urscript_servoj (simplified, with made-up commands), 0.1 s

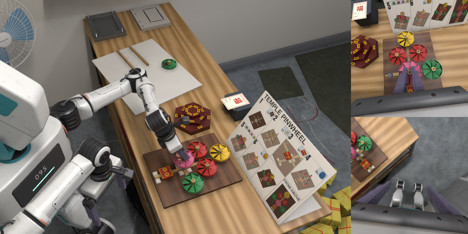R joints 121 7 -87 86 -59 98 -98, 372 32 236, 0 0 -100, 0 -100 0, 128. L joints 89 68 -77 117 71 -103 92, 462 386 110, 28 30 -91, 74 -67 1, 15. Torso joints 258. Base. Camera 782 -336 1160, -31 62 -73, 90 44 0
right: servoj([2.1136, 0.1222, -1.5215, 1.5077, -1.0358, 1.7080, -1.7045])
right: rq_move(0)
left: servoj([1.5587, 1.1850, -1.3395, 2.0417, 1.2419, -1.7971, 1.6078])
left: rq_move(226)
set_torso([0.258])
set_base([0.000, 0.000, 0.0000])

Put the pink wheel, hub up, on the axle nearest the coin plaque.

left: servoj([1.5389, 1.1903, -1.3472, 2.0484, 1.2259, -1.7771, 1.6141])
left: rq_move(254)
set_base([0.000, 0.000, -0.0004])
